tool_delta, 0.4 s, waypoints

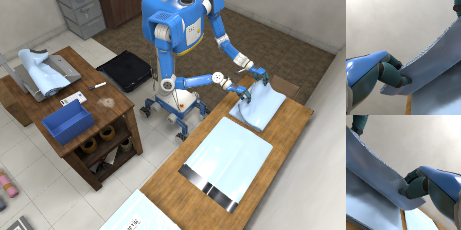R 466 1071 838, 52 74 -43, 57 -67 -48, 8, tips 16 47 122, 21 70 126, 4 70 125. L 613 1063 978, 52 74 -43, -57 68 47, 7, tips 18 -31 126, 22 -54 126, 8 -52 127. Base. Camera 1967, 1 83 56, 100 -1 0

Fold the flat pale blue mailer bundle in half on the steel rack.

R500450519490500500492t503522488i500479493m500491497 L500546515510500500493t501464484i496522489m497515492 B500500500
